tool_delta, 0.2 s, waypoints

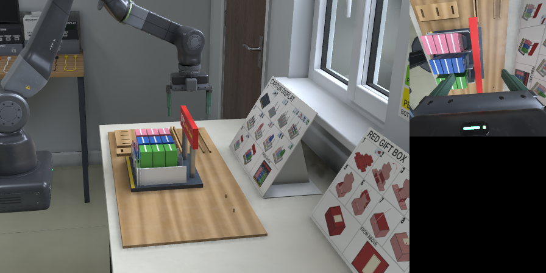R -37 557 1709, 0 100 0, 98 0 20, 110. Base. Camera 1575, 1 35 94, 100 -2 0

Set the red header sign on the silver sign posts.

R501483457 B500500500
